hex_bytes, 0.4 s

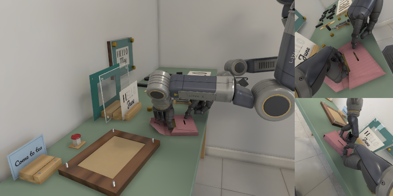R 196 368 752, -18 98 -5, -95 -18 -23, 0, tips 33 78 95, 29 113 120, 6 40 64, -10 38 58, -22 38 55. L 73 383 696, 14 99 0, -2 0 -100, 1, tips 18 -35 107, 18 -59 108, 6 -43 74, -10 -40 67, -21 -39 60. Base. Camera 1201, -1 35 94, 100 4 0

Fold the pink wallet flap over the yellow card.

8167AC8237D07F7807FFF8008008007FF7F1805800800800800800800800800800800800800800800800F4B800800800800800800800800800800800800800800800800800800
